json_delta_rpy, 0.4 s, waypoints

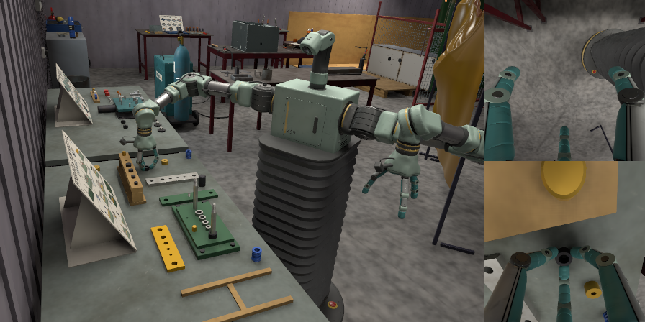R 334 -609 19, 0 0 -100, -96 -30 0, 25, tips 0 -20 147, 17 10 147, -19 11 147. L 290 402 229, 0 0 -100, 0 -100 0, 142, tips 0 82 147, 71 -41 147, -71 -41 147. Base. Camera 1349 572 753, -76 -51 -41, -58 81 7

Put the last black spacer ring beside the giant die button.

{"right": {"position": {"x": -0.1, "y": -0.1, "z": 0.2}, "grip": 0.05, "thumb": {"thumb_x": 0.0, "thumb_y": 11.3, "thumb_z": -5.3}, "index": {"index_x": -14.7, "index_y": -8.1, "index_z": -8.0}, "middle": {"middle_x": 13.7, "middle_y": -8.0, "middle_z": -7.3}}, "left": {"position": {"x": 0.2, "y": -0.1, "z": 0.0}}}
